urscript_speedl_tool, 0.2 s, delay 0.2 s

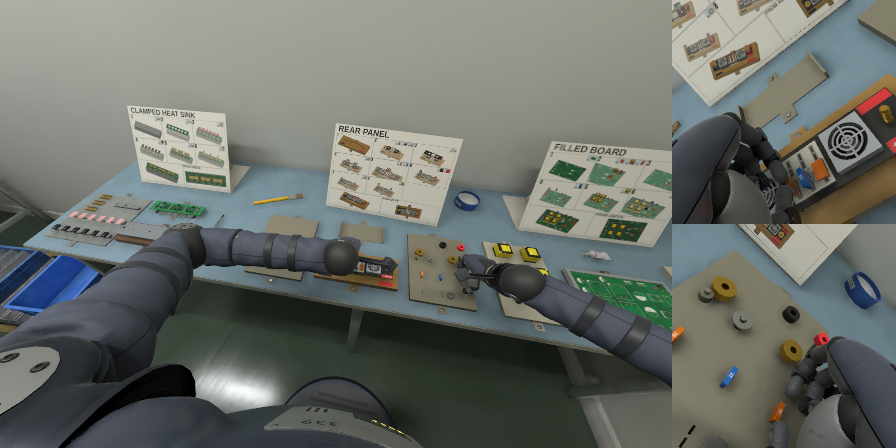R 367 605 306, 0 100 0, 13 0 99, 13, tips 17 27 106, 17 67 107, 6 43 74, -10 40 66, -21 39 60. L 44 579 343, 0 100 0, -18 0 -98, 0, tips 18 -37 107, 19 -56 108, 6 -43 74, -10 -40 66, -22 -39 60. Base. Camera 1427, 0 76 66, 100 0 0

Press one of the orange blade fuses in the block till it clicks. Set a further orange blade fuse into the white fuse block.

speedl(in_tool([0.001, -0.002, 0.006, 0.00, 0.00, 0.00]), a=5) # right
rq_move(237) # right
set_thumb([0.000, 0.010, 0.000]) # right
set_index([0.001, -0.010, 0.000]) # right
set_middle([0.000, 0.000, 0.000]) # right
set_ring([0.000, 0.000, 0.000]) # right
set_little([0.000, 0.000, 0.000]) # right
speedl(in_tool([0.001, 0.001, 0.036, 0.00, 0.00, 0.00]), a=5) # left
rq_move(255) # left
set_thumb([0.000, 0.000, 0.000]) # left
set_index([0.000, 0.000, 0.000]) # left
set_middle([0.000, 0.000, 0.000]) # left
set_ring([0.000, 0.000, 0.000]) # left
set_little([0.000, 0.000, 0.000]) # left
set_base([0.000, 0.000, 0.00])
